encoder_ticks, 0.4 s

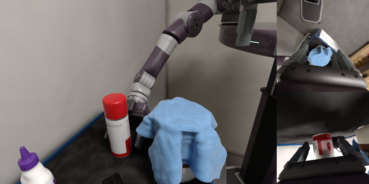R joints -26 93 12 33 -72 -31 50, 613 204 32, 41 74 -53, -87 49 1, 94. L joints 20 3 6 133 0 37 -20, 306 280 300, 0 0 -100, 0 100 0, 94. Torso joints 902. Camera 577 590 364, -5 -91 -42, -99 9 -7
1751,3104,2180,2423,1226,1698,2617,94,2278,2084,2118,3565,2049,2474,1817,94,902

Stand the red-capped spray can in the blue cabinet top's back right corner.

1751,3105,2178,2424,1223,1699,2620,60,2278,2084,2118,3565,2049,2474,1817,94,902
